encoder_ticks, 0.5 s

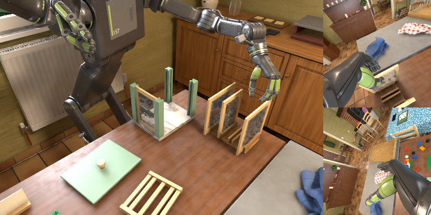R joints 19 125 6 120 -104 62 -8, 462 -431 595, 96 14 -22, 3 -90 -44, 96, tips 15 -12 123, 21 106 124, 4 106 125, -13 107 122, -28 104 102. L joints 69 19 -59 64 64 -57 26, 660 35 233, -4 -34 -94, -95 29 -6, 24, tips 16 -27 125, 21 -66 125, 4 -66 125, -13 -67 122, -27 -69 109. Torso joints 456. Base. Camera 781 -734 720, -45 66 -60, 83 56 -1
2263,3474,2117,3408,860,2753,1962,96,15,-12,123,21,106,124,4,106,125,-13,107,122,-28,104,102,2838,2264,1376,2781,2772,1398,2338,24,16,-27,125,21,-66,125,4,-66,125,-13,-67,122,-27,-69,109,456,0,0,2048

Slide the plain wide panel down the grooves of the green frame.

2264,3474,2116,3409,860,2753,1962,96,15,-12,123,21,106,124,4,106,125,-13,107,122,-28,104,102,2834,2248,1374,2737,2739,1423,2370,24,16,-27,125,21,-66,125,4,-66,125,-13,-68,122,-27,-68,109,456,0,0,2048
